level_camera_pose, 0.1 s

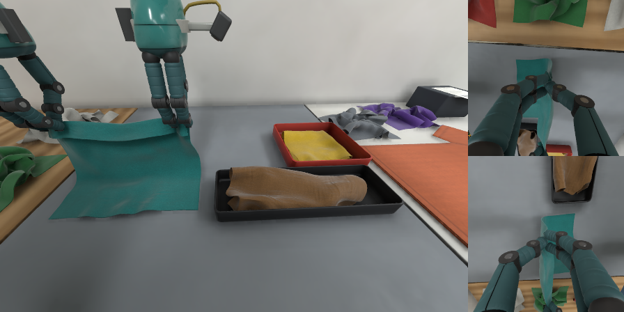R -87 117 254, 0 100 -1, 5 -1 -100, 0, tips 0 -6 146, 12 6 147, -12 6 147. L -291 118 242, 0 100 -1, -6 1 100, 0, tips 0 7 146, 12 -4 147, -12 -5 147. Base. Head 0 38. Camera 248, 0 62 79, 100 0 0
R478529313500600499505499400000t500500500i500500500m500500500 L427529311500600499494501600000t500500500i500500500m500500500 B500500500 E500500

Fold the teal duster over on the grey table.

R478533318500600499505499400000t500517491i500489495m500486493 L427533315500600499494501600000t500483491i500514493m500513493
